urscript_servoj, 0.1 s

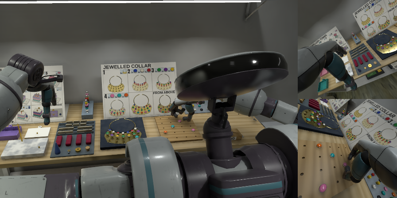R joints 106 47 -71 100 77 -55 0, 807 -113 27, 4 6 -100, 65 76 7, 13, tips 24 34 133, 26 82 136, 8 54 93. L joints 97 94 -40 120 85 -74 29, 603 495 251, 0 0 -100, -100 0 0, 119, tips 21 14 152, 30 -130 154, 6 -130 154. Torso joints 283. Base. Camera -352 283 795, 87 -17 -47, -18 -98 2
servoj([1.8428, 0.8281, -1.2322, 1.7518, 1.3473, -0.9645, 0.0058]) # right
rq_move(226) # right
set_thumb([0.024, 0.034, 0.133]) # right
set_index([0.026, 0.082, 0.136]) # right
set_middle([0.008, 0.054, 0.093]) # right
servoj([1.6947, 1.6400, -0.7054, 2.1013, 1.4802, -1.2949, 0.5065]) # left
rq_move(0) # left
set_thumb([0.021, 0.014, 0.152]) # left
set_index([0.030, -0.130, 0.154]) # left
set_middle([0.006, -0.130, 0.154]) # left
set_torso([0.283])
set_base([0.000, 0.000, 0.0000])

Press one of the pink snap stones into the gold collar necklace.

servoj([1.8274, 0.8242, -1.2377, 1.7515, 1.3283, -0.9536, 0.0094]) # right
rq_move(240) # right
set_thumb([0.024, 0.038, 0.133]) # right
set_index([0.026, 0.078, 0.136]) # right
set_base([0.000, 0.000, 0.0002])
